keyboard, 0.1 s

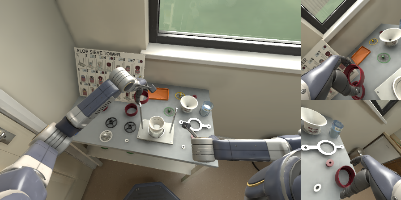R 253 630 207, 0 100 0, 87 0 50, 92, tips 15 -6 125, 24 101 125, 7 100 125, -10 40 66, -21 39 59. L -47 523 439, 0 100 0, -32 0 -95, 70, tips 15 -4 125, 24 -89 126, 6 -89 125, -10 -42 57, -22 -41 51. Base. Head -5 52. Camera 683, 0 79 62, 100 0 0

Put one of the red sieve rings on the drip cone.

R> x1 L> d18 r3 s14 x15
